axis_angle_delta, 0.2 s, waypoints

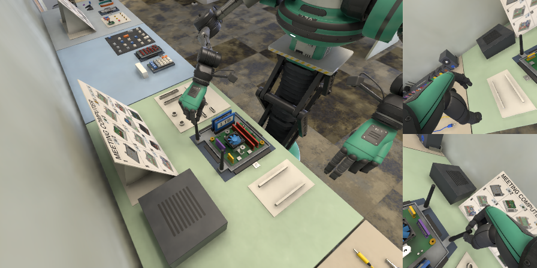R 534 -105 137, 5 -1 -100, 98 21 5, 0, tips 15 36 125, 17 56 126, 6 45 63, -10 43 56, -22 42 51. L 413 329 212, 0 -1 -100, -100 1 0, 68, tips 15 -5 125, 23 -88 126, 6 -89 126, -10 -40 66, -21 -39 59. Base. Camera 846 295 703, -39 -47 -79, -72 69 -5

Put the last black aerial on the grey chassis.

right position: 0.0 0.0 -0.3; rotation: 0.39 -0.92 0.02 0.3; thumb: 0.1 1.0 -0.3; index: 0.1 -1.0 -0.3; middle: 0.0 0.0 0.0; ring: 0.1 -0.1 0.1; little: 0.0 0.0 0.0
left position: 0.0 -0.1 0.0; gripper: 6.9; thumb: 0.0 0.0 0.0; index: 0.0 0.0 0.0; middle: 0.0 0.0 0.0; ring: 0.0 0.0 -0.1; little: 0.0 0.0 -0.1
base: 0.0 0.0 0.0
